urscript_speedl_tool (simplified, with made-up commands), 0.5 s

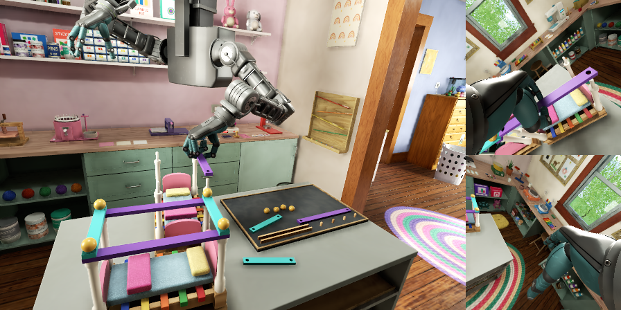R -448 -10 867, 0 100 0, -56 0 -83, 96, tips 15 -12 123, 21 106 124, 4 106 125, -13 107 122. L -80 269 689, -3 100 -1, 96 3 28, 7, tips 18 -31 106, 18 -62 108, 6 -45 63, -10 -43 56. Base. Camera 507, 2 34 94, 100 -6 0

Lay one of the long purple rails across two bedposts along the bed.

right: speedl(in_tool([0.000, 0.000, 0.000, 0.00, 0.00, 0.00]), a=5)
right: rq_move(0)
right: set_thumb([0.000, 0.000, 0.000])
right: set_index([0.000, 0.000, 0.000])
right: set_middle([0.000, 0.000, 0.000])
right: set_ring([0.000, 0.000, 0.000])
left: speedl(in_tool([0.002, 0.001, 0.019, 0.00, 0.00, 0.02]), a=5)
left: rq_move(255)
left: set_thumb([0.000, 0.000, 0.000])
left: set_index([0.000, 0.000, 0.000])
left: set_middle([0.000, 0.000, 0.000])
left: set_ring([0.000, 0.000, 0.000])
set_base([0.000, 0.000, 0.000])
